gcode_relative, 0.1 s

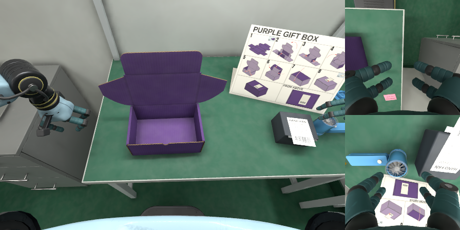R 469 -600 119, 30 2 -96, -1 100 2, 76, tips 19 -46 131, 19 46 131, -19 46 131, -19 -46 131. L 394 328 150, 1 0 -100, -5 100 0, 37, tips 19 27 111, 19 -26 111, -19 -27 111, -19 27 111. Base. Head 0 57. Camera 122 -1 640, 54 0 -84, 0 -100 0

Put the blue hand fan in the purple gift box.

T1 G91 G1 X-0.1 Y-0.4 Z-0.2 A0.0 B0.0 C0.0 S75.4
T2 G91 G1 X0.0 Y0.0 Z0.0 A0.0 B0.0 C0.0 S37.8
